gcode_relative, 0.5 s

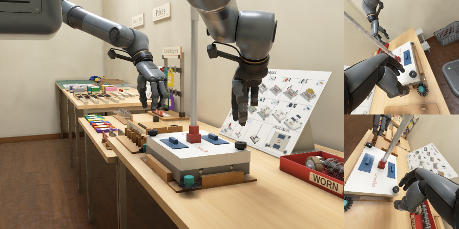R 522 -135 989, 0 0 -100, 44 90 0, 41, tips 16 18 123, 26 76 124, 6 75 125, -13 40 66. L 393 174 987, 0 0 -100, -33 94 0, 41, tips 17 -18 123, 26 -75 125, 6 -75 124, -13 -41 67. Base. Camera 84 -846 1130, 34 92 -16, 94 -35 0

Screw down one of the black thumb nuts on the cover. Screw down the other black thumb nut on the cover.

T1 G91 G1 X-36.1 Y-62.9 Z22.6 A0.0 B-0.1 C-1.0 S40.9
T2 G91 G1 X5.7 Y63.3 Z23.5 A0.0 B0.2 C8.1 S40.9
